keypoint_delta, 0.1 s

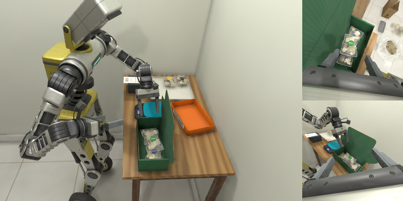R -116 629 636, 72 29 63, 69 -41 -59, 110. L 43 766 849, 16 84 -51, -96 0 -29, 75. Base. Camera 971, 4 63 77, 100 -7 0

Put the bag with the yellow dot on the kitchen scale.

R500500500 L499497553496501503497502500
